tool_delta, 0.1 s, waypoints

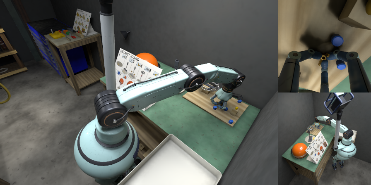R 533 727 685, -1 100 7, -82 3 -57, 11, tips 0 -17 132, 11 7 131, -9 5 132. Base. Camera 738, -1 66 75, 100 1 0

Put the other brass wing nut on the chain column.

R500500500500501500489t500505497i494496496m507497495 B500500500
